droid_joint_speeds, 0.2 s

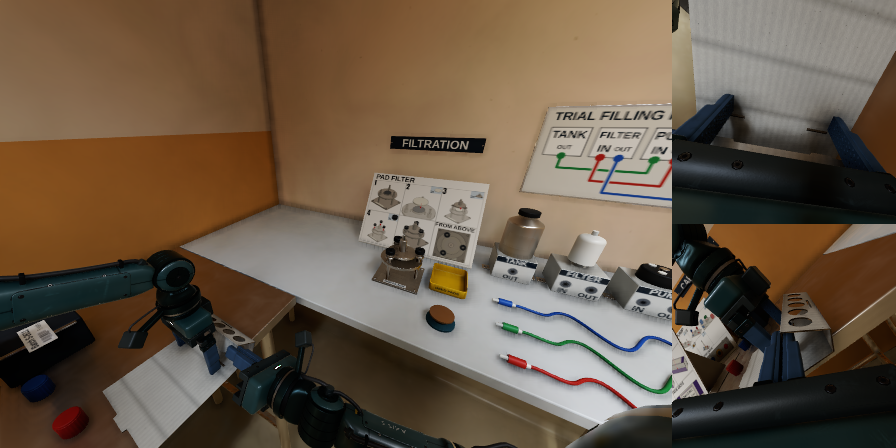R joints 17 19 -54 109 -29 -21 -96, 465 72 43, 75 67 1, 58 -64 -52, 1. L joints 99 30 -113 85 100 -74 3, 515 155 14, -1 2 -100, 75 66 0, 110. Torso joints 358. Base. Camera 116 -28 460, 87 -28 -41, -31 -95 0

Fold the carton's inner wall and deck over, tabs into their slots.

[0.13, 0.07, -0.29, -0.11, -0.63, -0.08, -0.57, 1.00, 0.00, 0.00, 0.00, 0.00, 0.00, 0.00, 0.00, 0.00, 0.000, 0.000, 0.000, 0.00]
